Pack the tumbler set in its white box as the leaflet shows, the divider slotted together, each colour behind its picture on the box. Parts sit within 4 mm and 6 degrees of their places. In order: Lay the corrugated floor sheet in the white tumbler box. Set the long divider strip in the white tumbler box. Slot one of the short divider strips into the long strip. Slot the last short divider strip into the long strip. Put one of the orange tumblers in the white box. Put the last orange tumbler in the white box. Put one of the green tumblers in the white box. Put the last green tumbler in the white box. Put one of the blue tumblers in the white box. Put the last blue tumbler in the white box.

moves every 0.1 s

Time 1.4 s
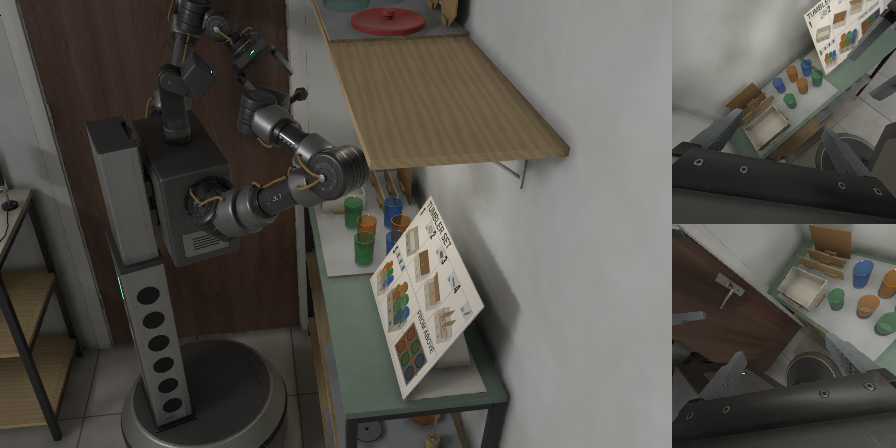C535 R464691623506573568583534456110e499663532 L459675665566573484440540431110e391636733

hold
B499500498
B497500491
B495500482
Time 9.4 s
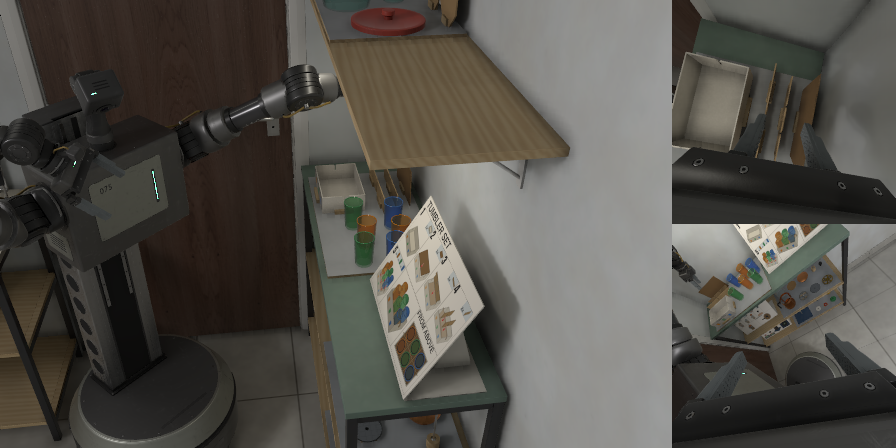C535 R375691553565573522494534406110e306663483 L539741703496591542599498513050e475669651

hold
hold
L510503503500500498480
L520508506500500496500
L527515511500500494500
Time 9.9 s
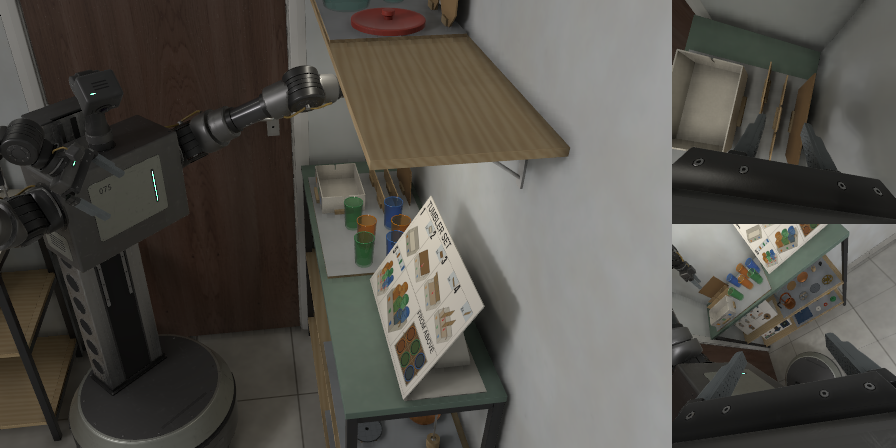C535 R375691553565573522494534406110e306663483 L543742704498591542599495514050e477671653

L528520513500500494500
L520526515500500495500
L510529515
L503524511
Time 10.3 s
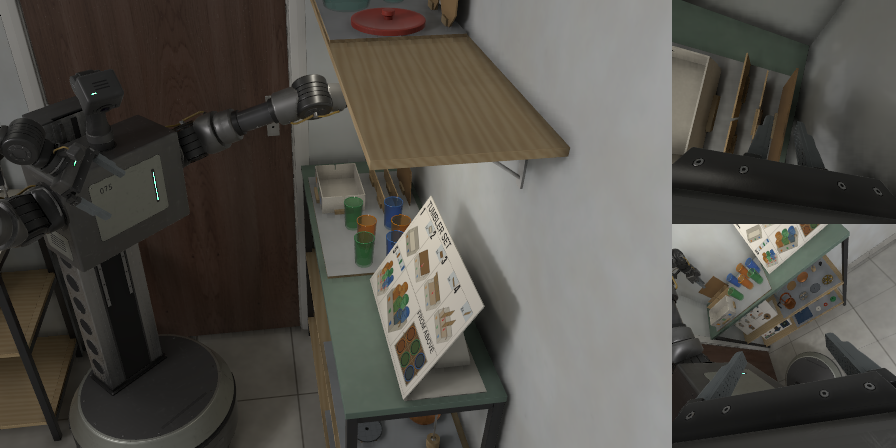C535 R375691553565573522494534406110e306663483 L551752710504591542598490514030e481680660

L501515507
L501507504
hold
hold
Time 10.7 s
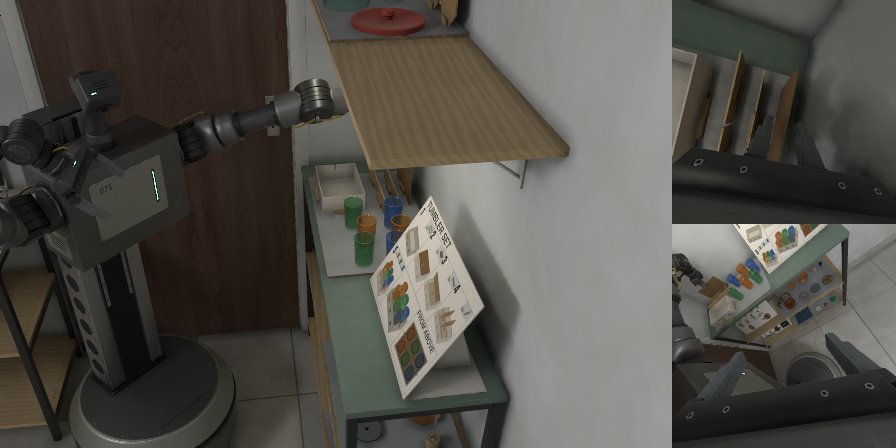C535 R375691553565573522494534406110e306663483 L552756712504591542598489514030e482683661

L499500500500500500470
hold
hold
L500500500
hold
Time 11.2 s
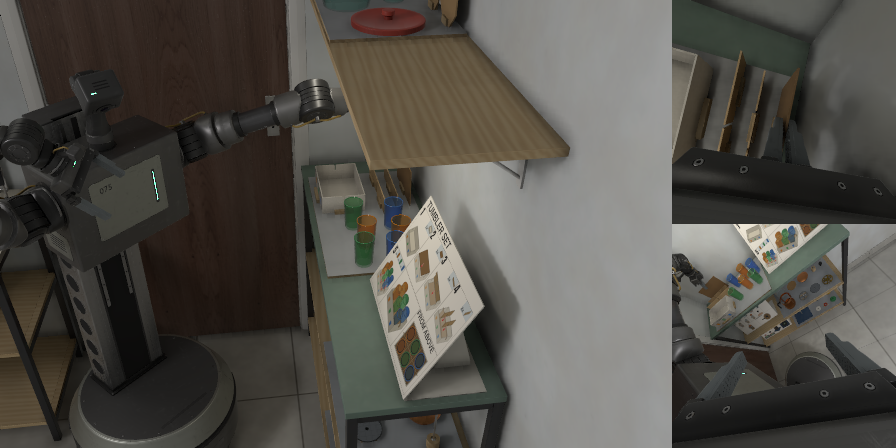C535 R375691553565573522494534406110e306663483 L552756712504591542598489514004e482683661

hold
hold
hold
L502490500
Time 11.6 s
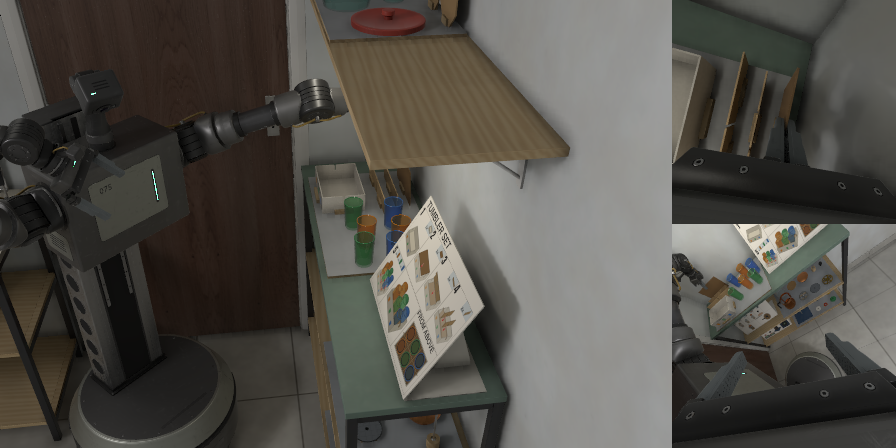C535 R375691553565573522494534406110e306663483 L551756712502591542599491514003e482683662

L500478500
L497464499500500498500
L492458499500500499500
L482464497499499504500
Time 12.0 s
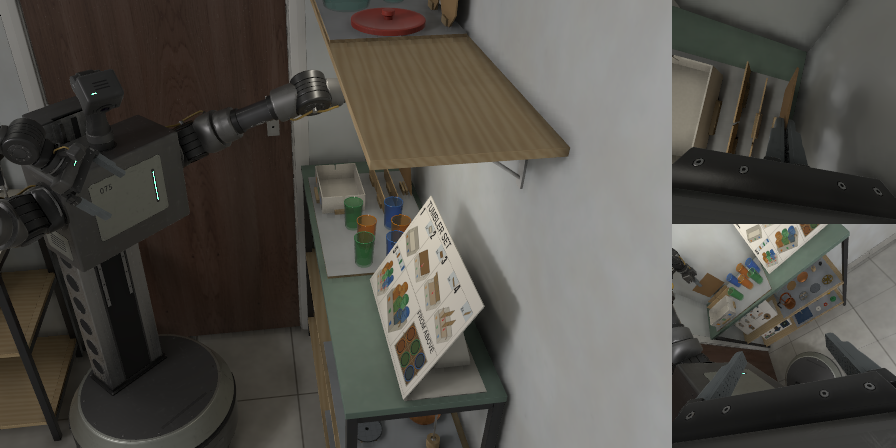C535 R375691553565573522494534406110e306663483 L550744711504591542598490514002e479675661

L471476497498498510500
L457490496497497517500
L446499495496496522500
L439504494495495525500
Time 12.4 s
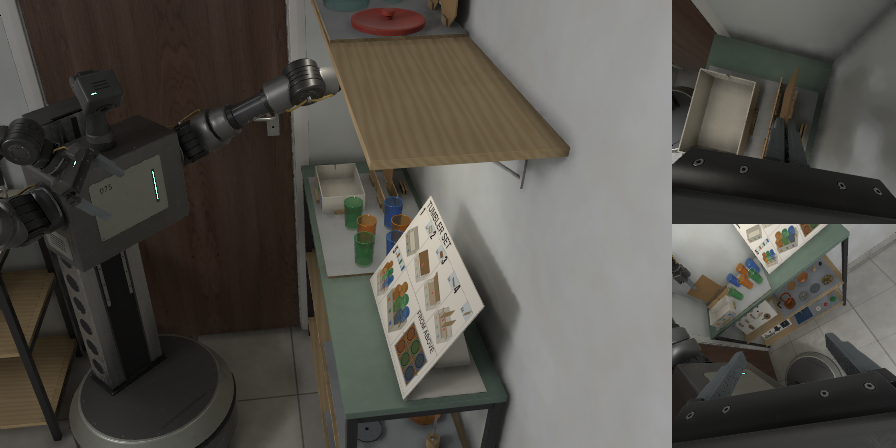C535 R375691553565573522494534406110e306663483 L534739710484591538598510518002e476668660

L437504493495495526500
L442505493495496524500
L449505494496496522500
L462506496497497516500
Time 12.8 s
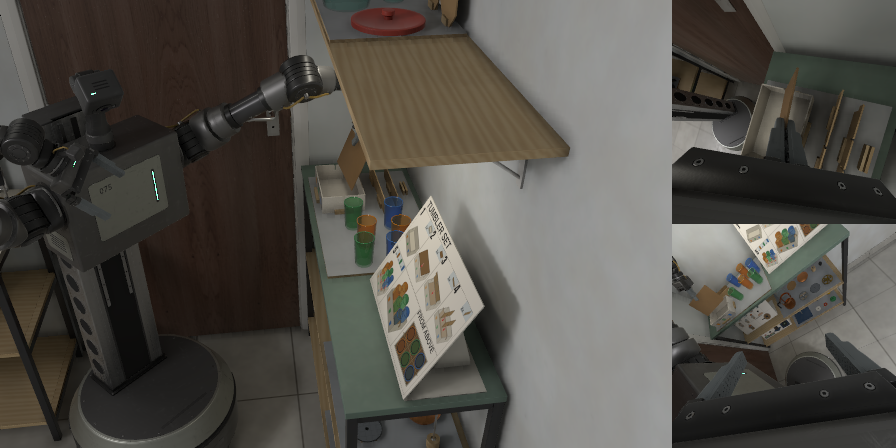C535 R375691553565573522494534406110e306663483 L510740707453583530588542521002e474666659

L475508498498498511500
L485507499498498506500
L491506500499499504500
L495504500
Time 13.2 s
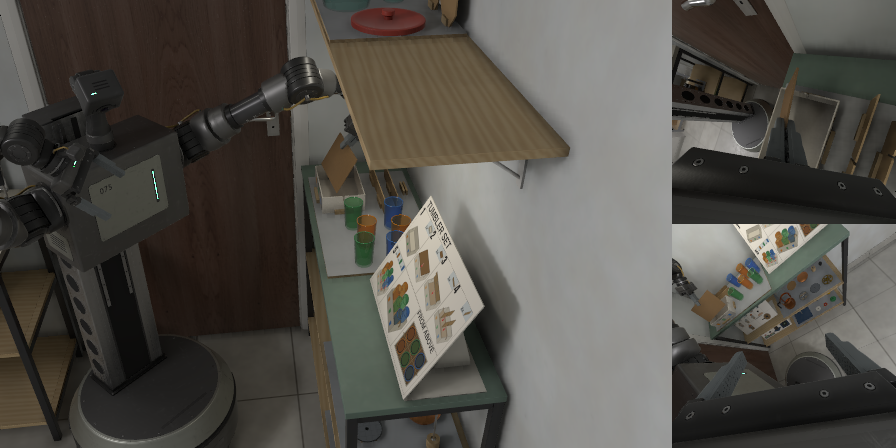C535 R375691553565573522494534406110e306663483 L503743706444578527583551522002e475667658

L497503500500500501500
hold
hold
hold
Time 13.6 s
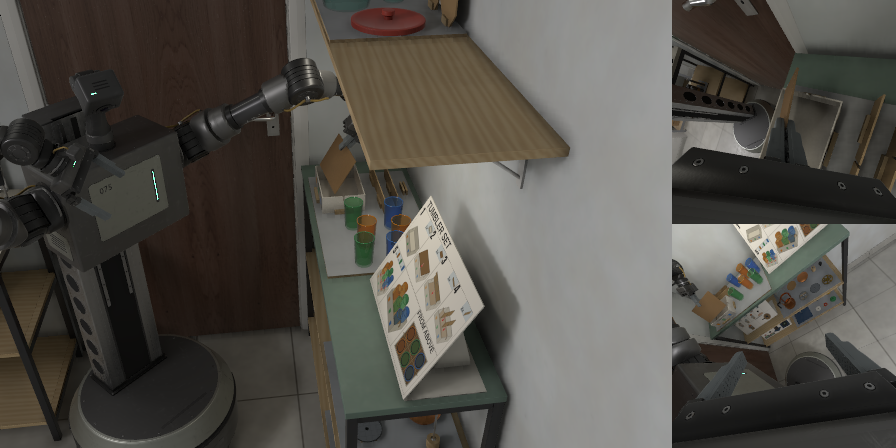C535 R375691553565573522494534406110e306663483 L502744706443578527582553522002e475667658

L498507499500501501500
L496516497499503502500
L496524495499508503500e509521482
L496527494500511503500
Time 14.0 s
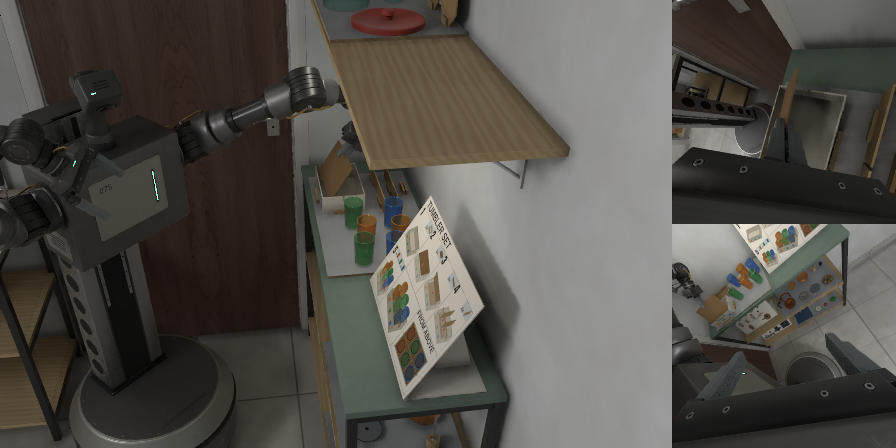C535 R375691553565573522494534406110e306663483 L500751705443576531582555516002e477672655

L495526494500508503500
L494522497
L496516500
L497510501499500500540
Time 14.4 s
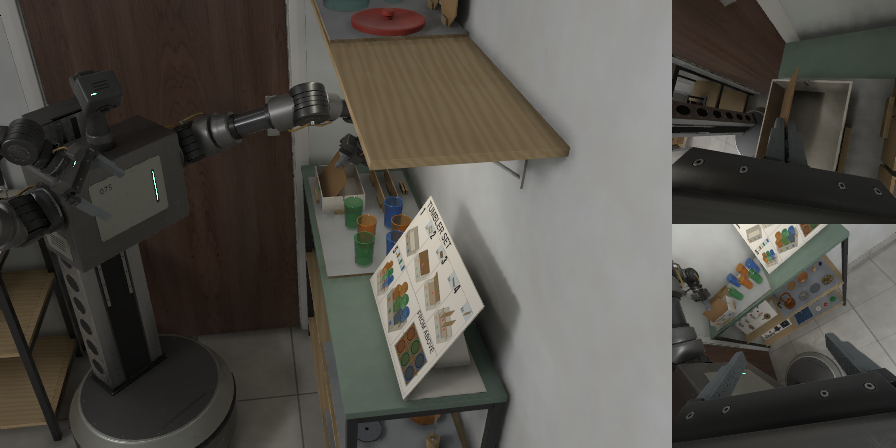C535 R375691553565573522494534406110e306663483 L499759704443575533581557512002e480679648

L499504500500500500540
L500501499500500500540
L500499499500500500540
L499499500500500500540
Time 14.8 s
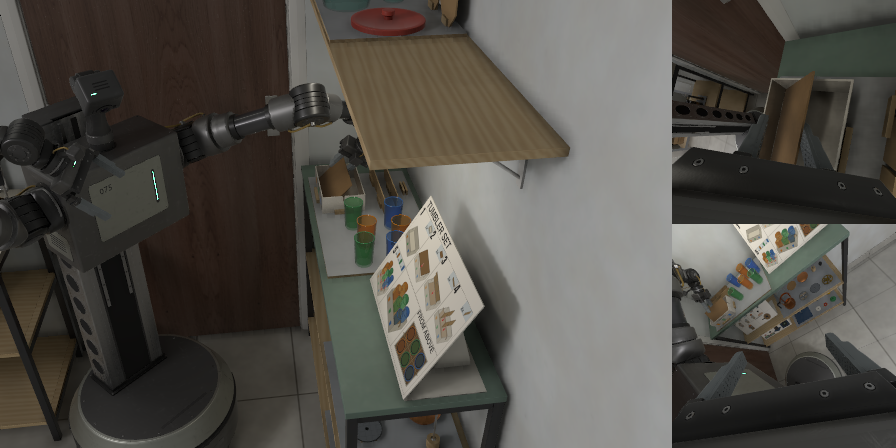C535 R375691553565573522494534406110e306663483 L498760704442575533581557512050e480680648

L500500501500500500540
L500500500500500500540
L500500500500500500538
hold
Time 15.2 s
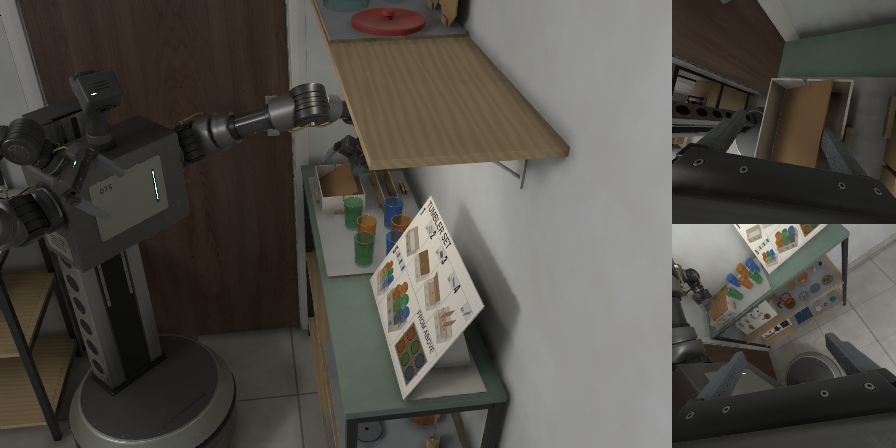C535 R375691553565573522494534406110e306663483 L498760704442575533581557512108e480680648

hold
hold
hold
L506492496
L513485493
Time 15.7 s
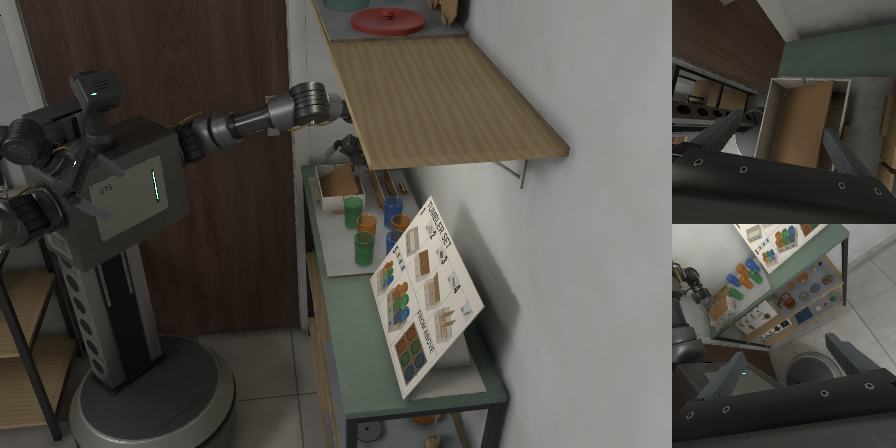C535 R375691553565573522494534406110e306663483 L500758703442575533581557512110e480679649

L520483493500500497500
L527487495501500492460
L538497499502500485460
L549506503502500478460
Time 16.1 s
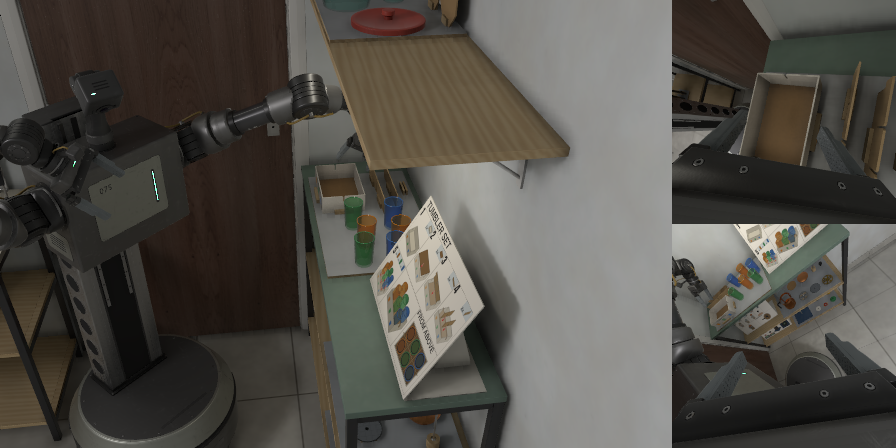C535 R375691553565573522494534406110e306663483 L513754702454582535589544513091e479676653

L557511506503500474460
L559512507504500473460
L553511507503500475461
L544510507502501479500
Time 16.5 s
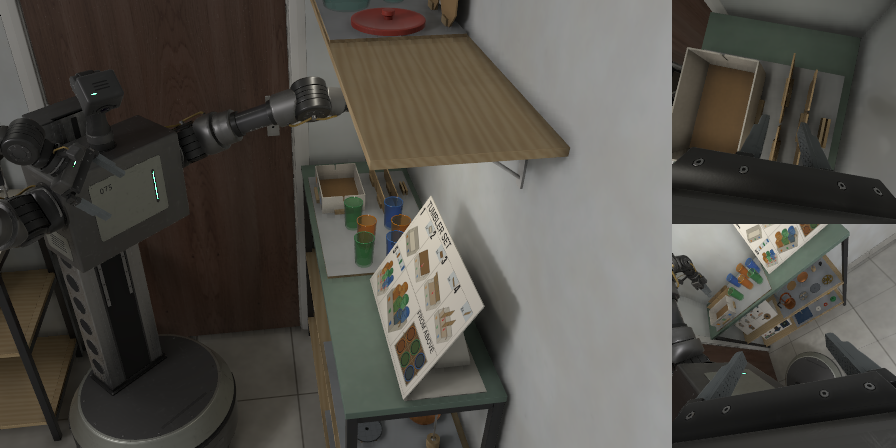C535 R375691553565573522494534406110e306663483 L535759704485591538598511514033e480679655

L528511506502501485500
L515512506501500492500
L506510504501500496500
L501506503
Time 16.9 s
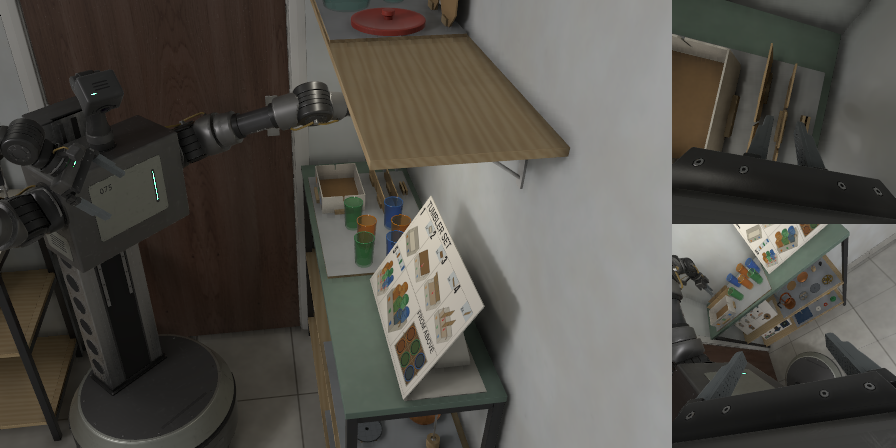C535 R375691553565573522494534406110e306663483 L541763706494592540599500514030e482682655

L500502501
hold
hold
hold
L499508504
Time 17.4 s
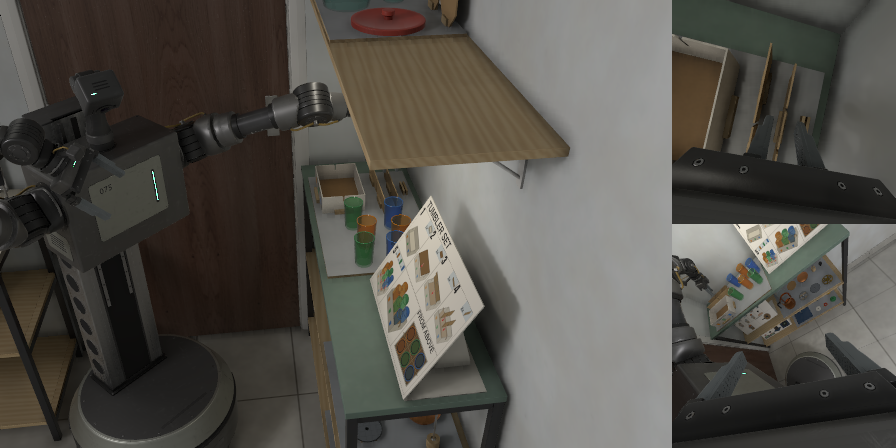C535 R375691553565573522494534406110e306663483 L541763707495592540599500514030e482682655

L499516507
L500522510
L500523511
L499519510
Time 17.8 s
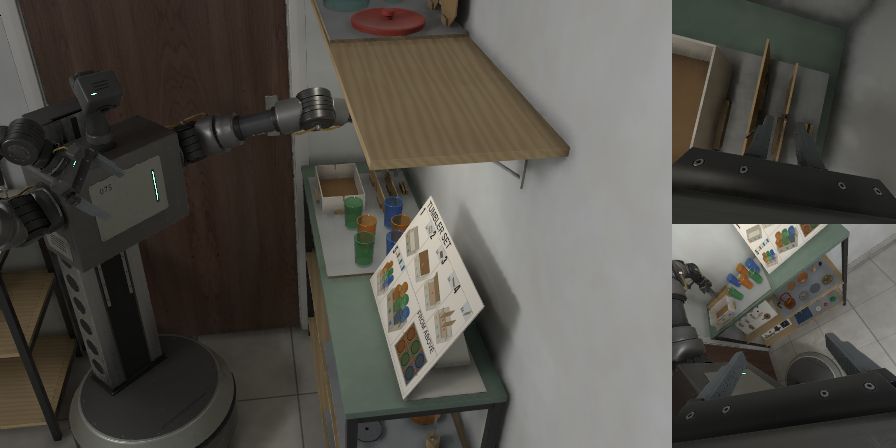C535 R375691553565573522494534406110e306663483 L541771710494592540599500514030e484687657

L499513506
L500506502
hold
hold
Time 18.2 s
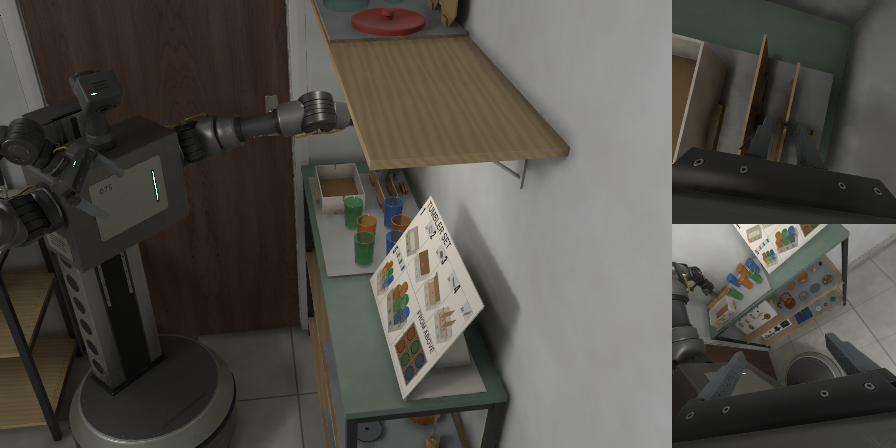C535 R375691553565573522494534406110e306663483 L541775712495592540599500514030e484690658

L500500501500500501470
hold
hold
hold
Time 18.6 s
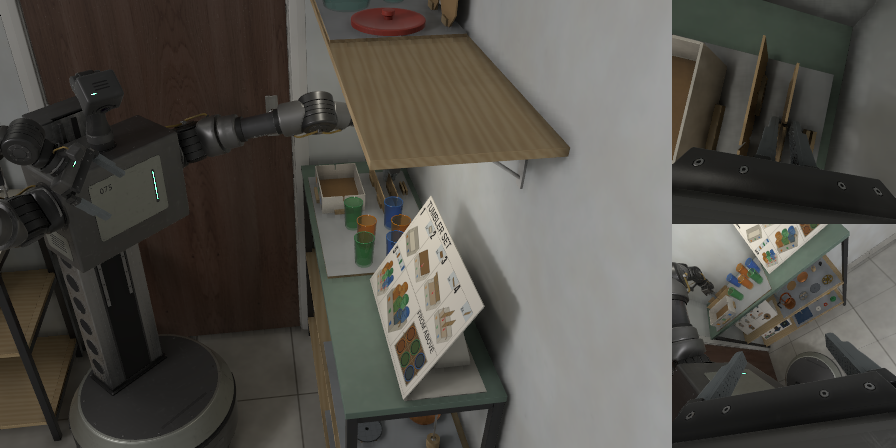C535 R375691553565573522494534406110e306663483 L541775712494592540599501514009e485690659

hold
hold
hold
hold
L500489500
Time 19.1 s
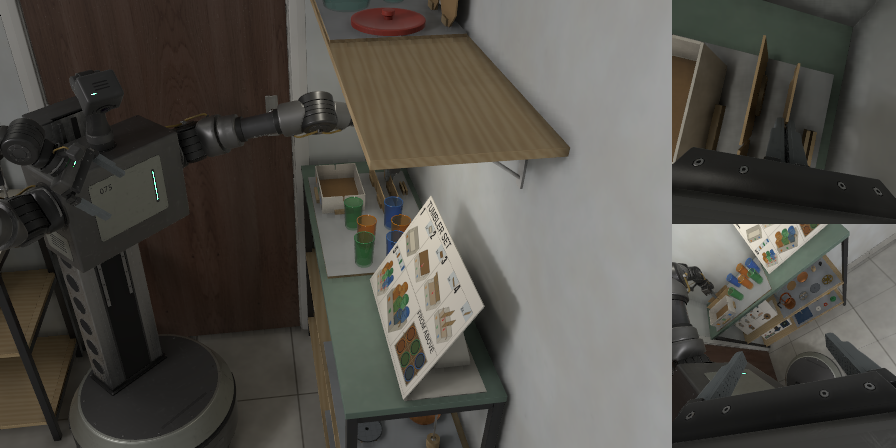C535 R375691553565573522494534406110e306663483 L541775712494592540599501514002e485690659

L500478500
L499465499
L497460499
L489464499500501500500
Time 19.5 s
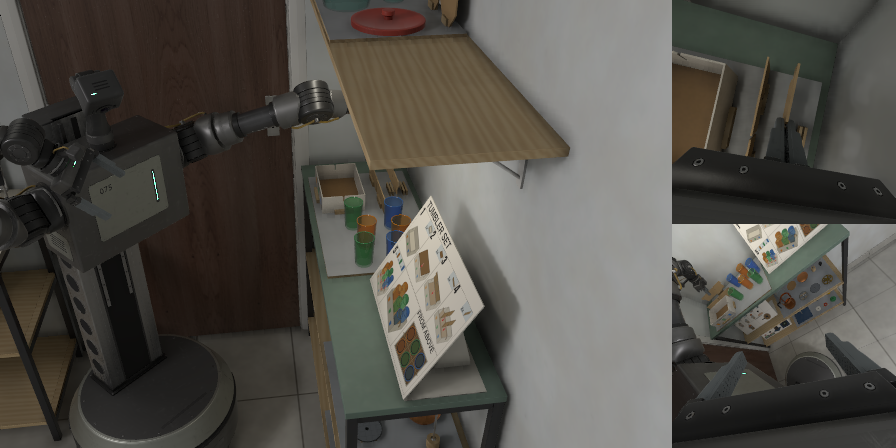C535 R375691553565573522494534406110e306663483 L540761712494592540599500514002e482682658

L480475497500503500500
L466487495500505500500
L454495493500507500500e485484457
L446500492500508500500
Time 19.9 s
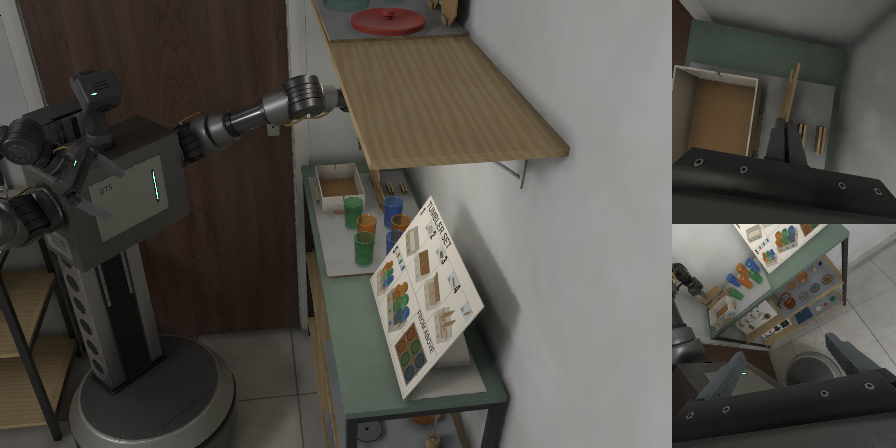C535 R375691553565573522494534406110e306663483 L525756710498592540600499505002e476673646

L444501492500508501500
L448501493500507501500
L455501494500506501500
L467502496500504501500
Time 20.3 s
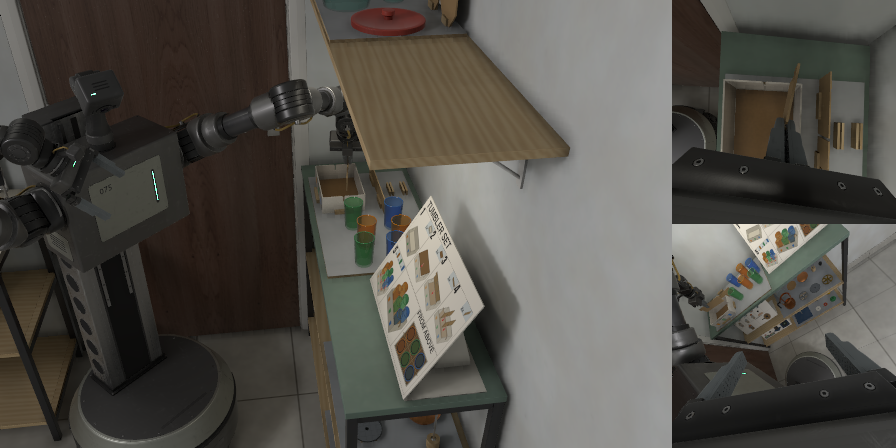C535 R375691553565573522494534406110e306663483 L505756707502592540600500495002e470670631

L478503497500503501500
L487505498
L493506499500501500500
L498505500
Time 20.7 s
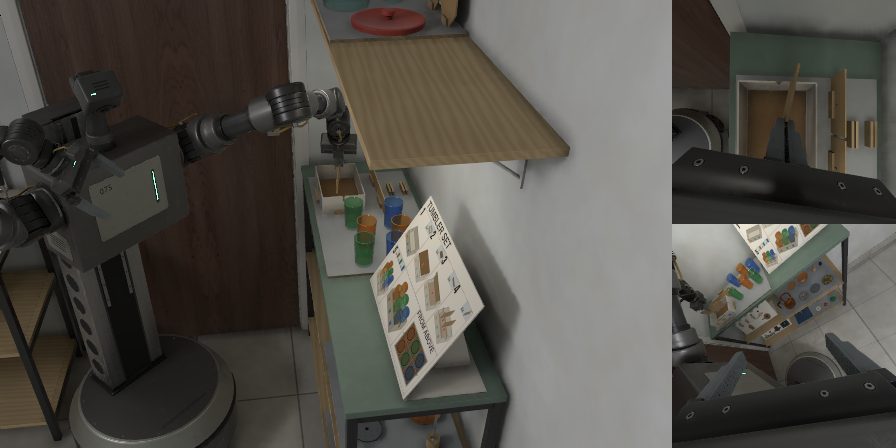C535 R375691553565573522494534406110e306663483 L500758706503592540600500493002e468670627

L500503500
L500502500
hold
L500500500
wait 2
L500500500
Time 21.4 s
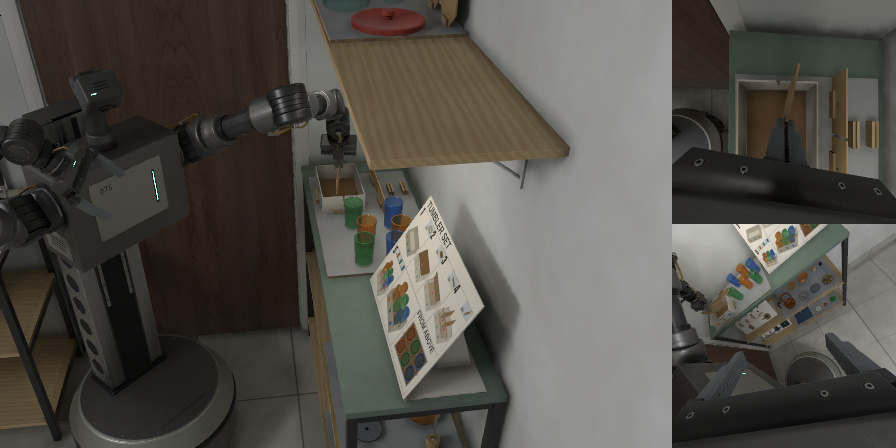C535 R375691553565573522494534406110e306663483 L500759706503592540600500493002e469670627

L501502500
L501504500
L500505500
L499505500500499500500
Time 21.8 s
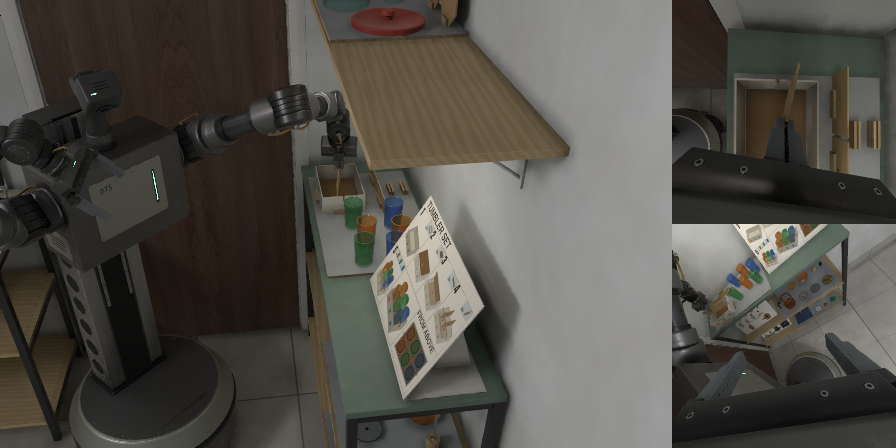C535 R375691553565573522494534406110e306663483 L501760706503592540600500493002e469671627

L499506500500497500500
L499506500500496500500
L498506500500496500500
L498505500500495500500
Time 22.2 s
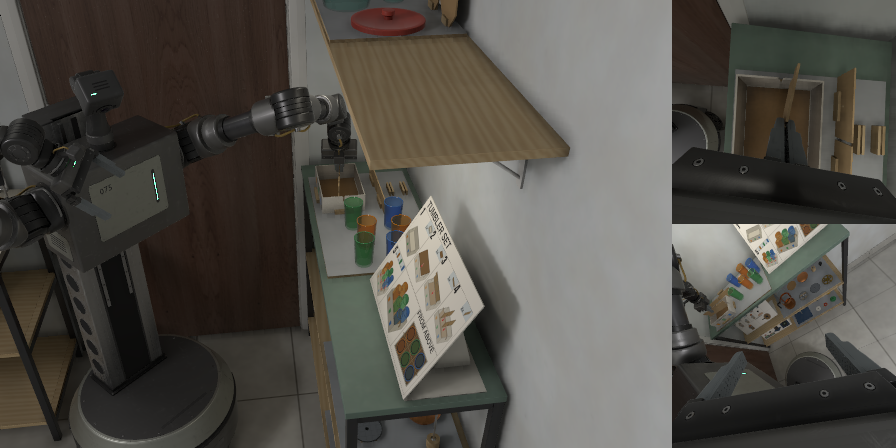C535 R375691553565573522494534406110e306663483 L500763706501592540600500499002e470673628

L498505500500495500500
L499505500500495500500
L499506501500495500500
L499506501500495500500
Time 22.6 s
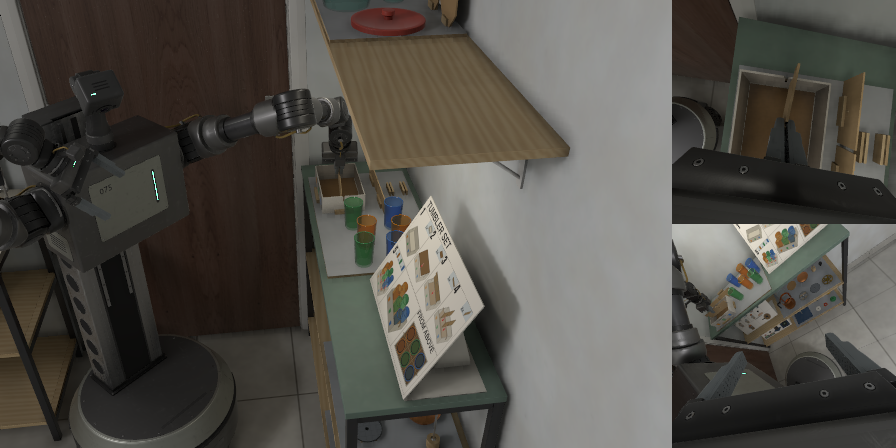C535 R375691553565573522494534406110e306663483 L500765706498592540600500506002e471674628

L498505500500495500500
L498504499500494500500
L498504499500495500500
L499504500500497500500
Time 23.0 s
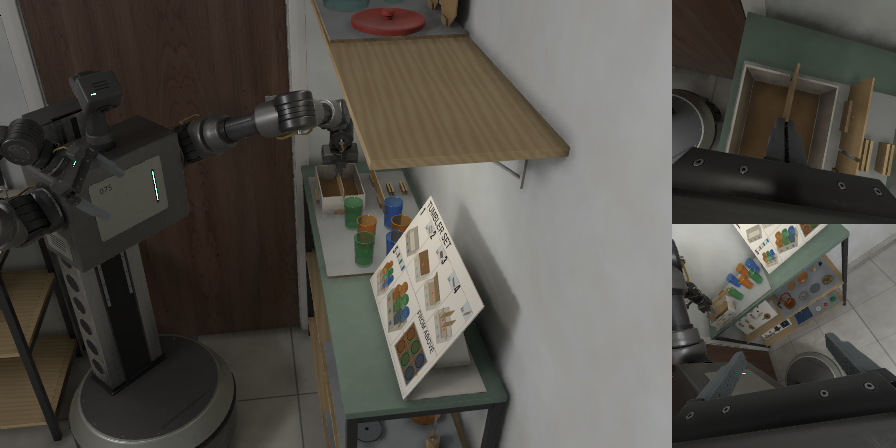C535 R375691553565573522494534406110e306663483 L499767706495592540599500513002e472676629

L500505500
L500506500
L500506500
L500506500
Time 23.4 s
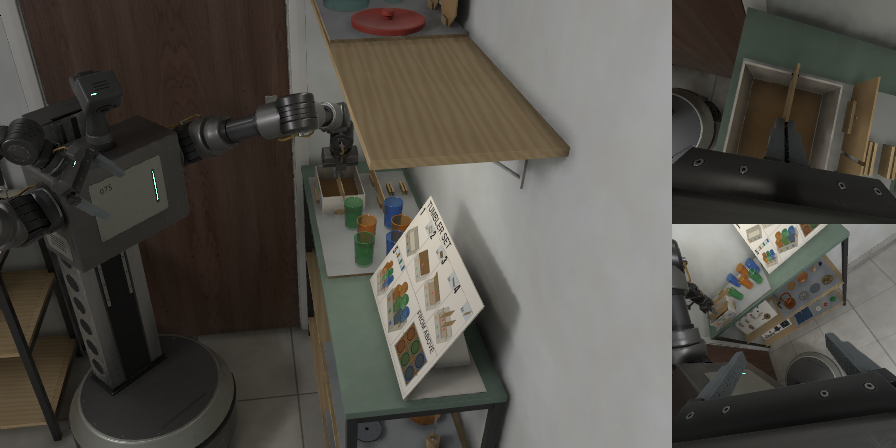C535 R375691553565573522494534406110e306663483 L499769706495592540599500514002e473677629

L500506500
L500506500
L500506500
L500505500
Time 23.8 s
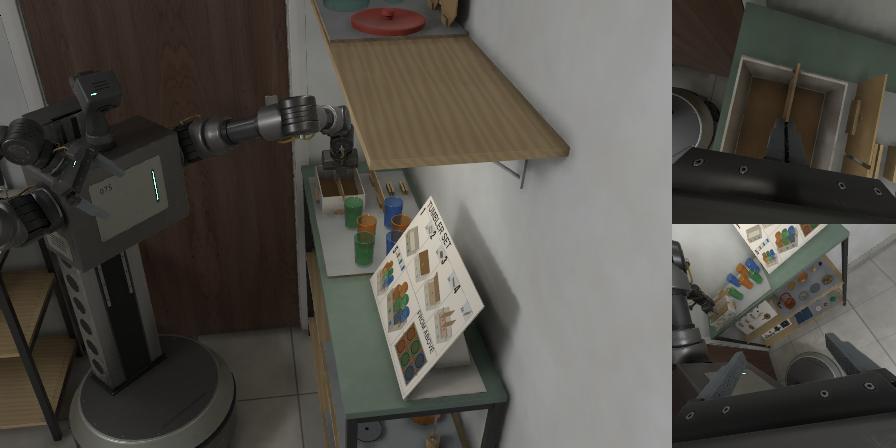C535 R375691553565573522494534406110e306663483 L499772706494592540599500514002e474679629

L500505500500500500528
hold
L500502500
hold
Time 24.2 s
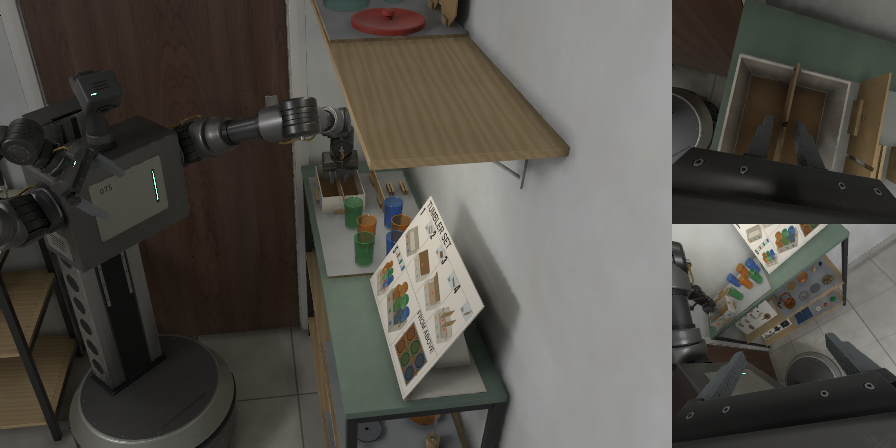C535 R375691553565573522494534406110e306663483 L499773706494592540599500514030e474680629

L499500500
hold
hold
hold
L501490496e495490498
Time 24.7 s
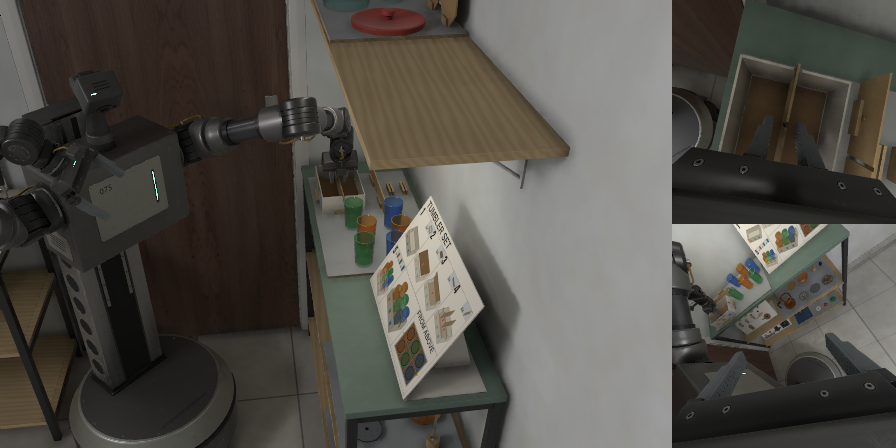C535 R375691553565573522494534406110e306663483 L499773706494592540599500514030e474680629

L502481492
L506478494
L511482500
L523486510
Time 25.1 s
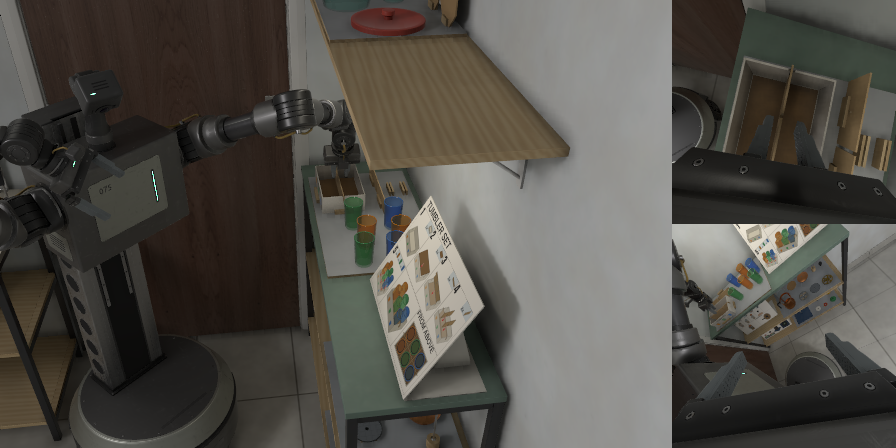C535 R375691553565573522494534406110e306663483 L501765704495592540599500514030e471674629

L534490519
L543492526499500500500
L546492528499500500500
L542493526
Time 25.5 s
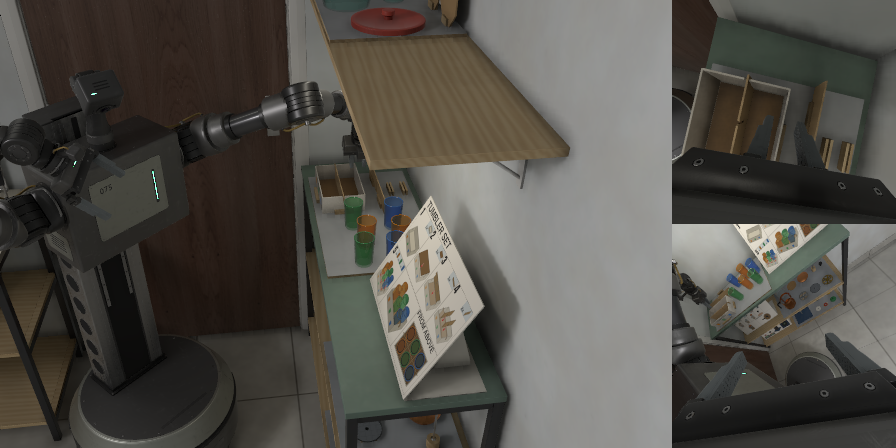C535 R375691553565573522494534406110e306663483 L517762713494592539599501514030e477675643

L536495522
L524501517
L513507512
L504508507
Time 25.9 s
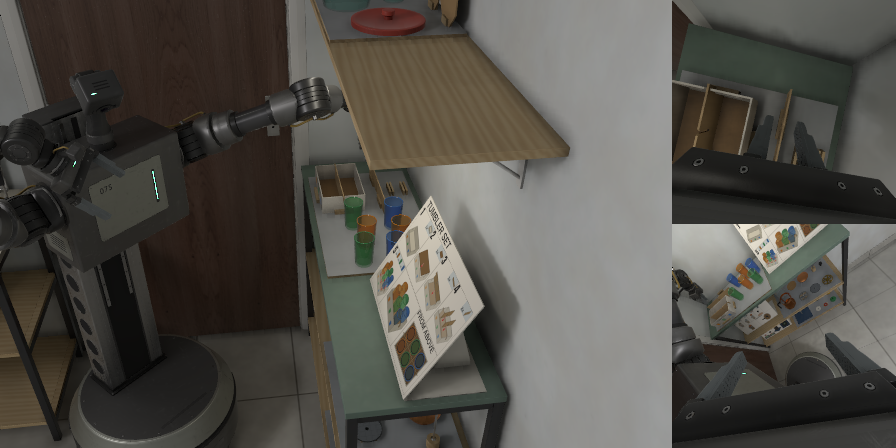C535 R375691553565573522494534406110e306663483 L528761720494592539599501514030e480679655

L501505503
L500502501
hold
hold
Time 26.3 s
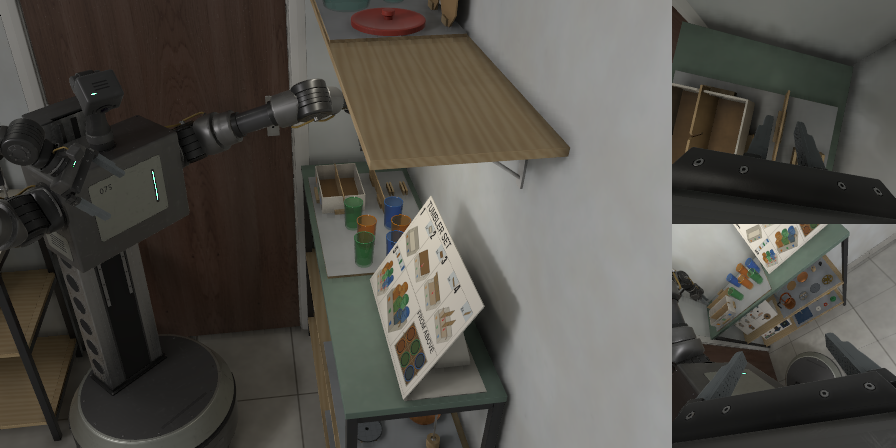C535 R375691553565573522494534406110e306663483 L528763722494592539599500514030e481680656

L499508503
L499516507
L498523510
L499524511499500500500
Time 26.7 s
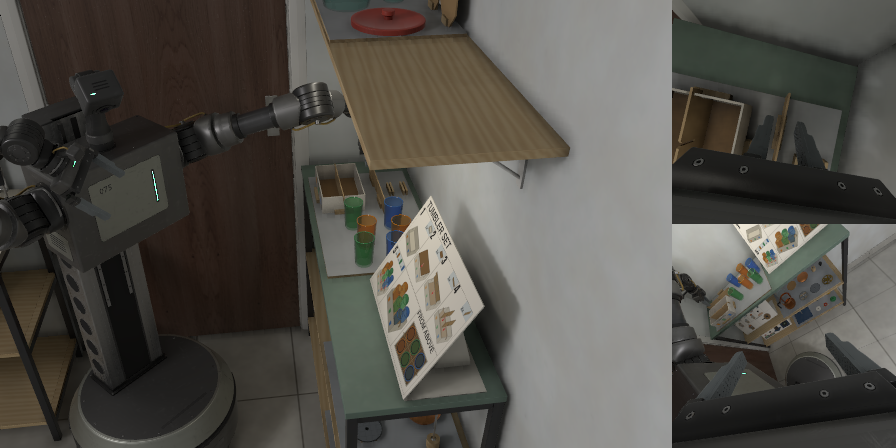C535 R375691553565573522494534406110e306663483 L528767723494592539599500514030e482683657

L499520509
L499512506
L499506502
hold
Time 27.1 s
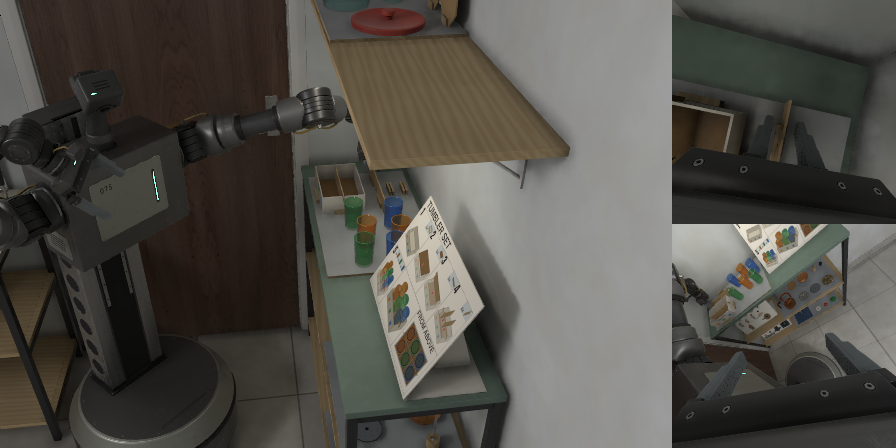C535 R375691553565573522494534406110e306663483 L528775727494592538599501514030e484687660

hold
L500500500500500500470
hold
hold
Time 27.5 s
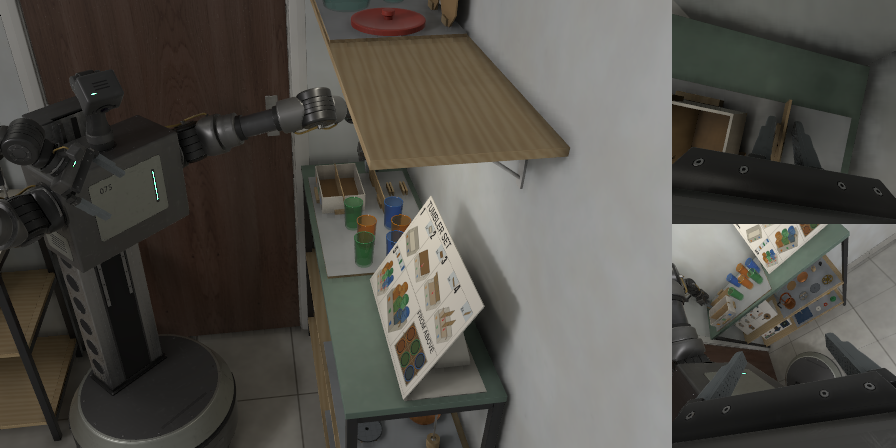C535 R375691553565573522494534406110e306663483 L528775727494592538599501514017e484687660

hold
hold
hold
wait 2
L500489500
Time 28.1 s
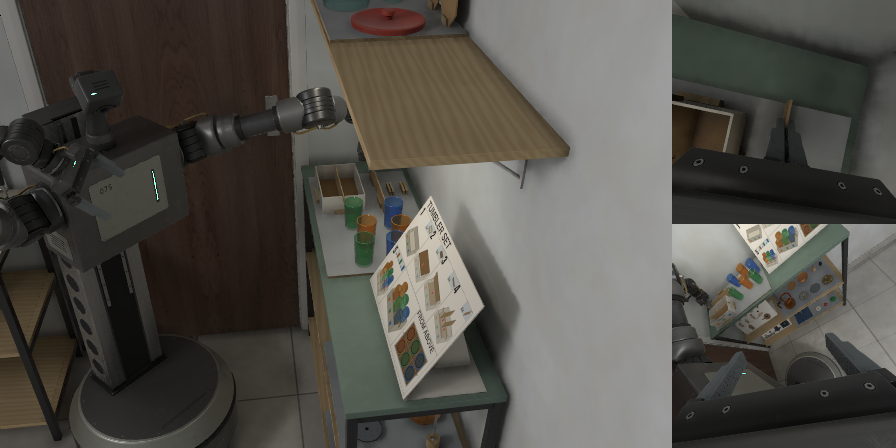C535 R375691553565573522494534406110e306663483 L528775727494592538599501514002e484687660

L500477500
L499466500
L499461499500501500500
L497466498500505500500
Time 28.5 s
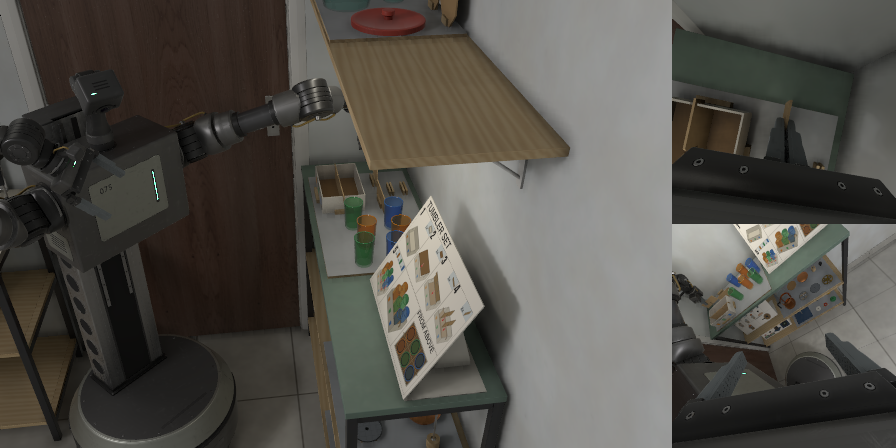C535 R375691553565573522494534406110e306663483 L528765727495592538599500514002e481680660

L495477496500512501500
L492487493499520501500
L489493490499527501500
L486497488498530501500
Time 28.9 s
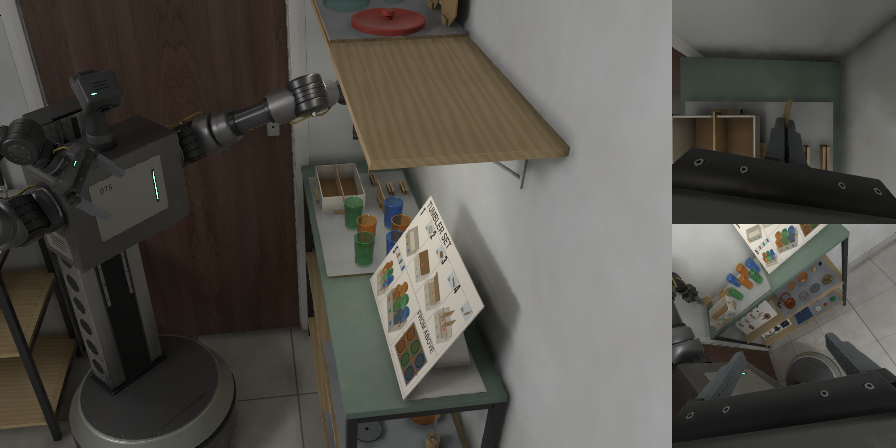C535 R375691553565573522494534406110e306663483 L525756724504593538599501487002e478675652

L485499487498532502500
L485500487498533502500
L485501487498533502500
L485501487498532501500e494491495
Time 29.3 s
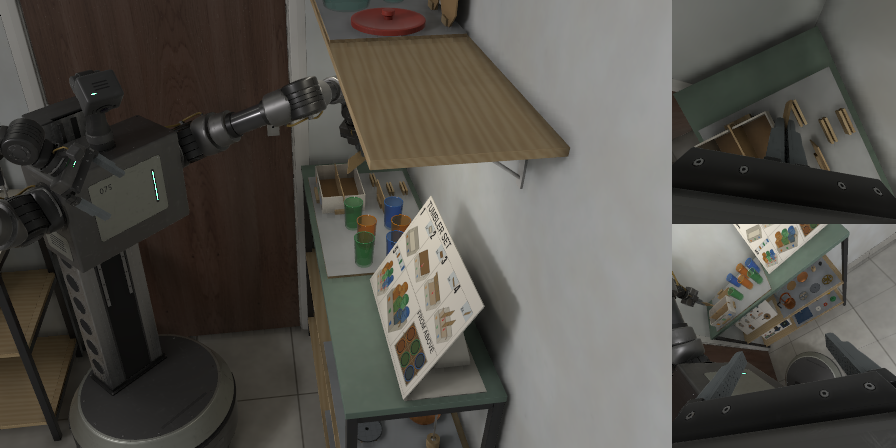C535 R375691553565573522494534406110e306663483 L518756718518594530583502444002e476673645

L485500486498533501500
L484500486498533501500
L484500485498533502500
L486501487498530502500
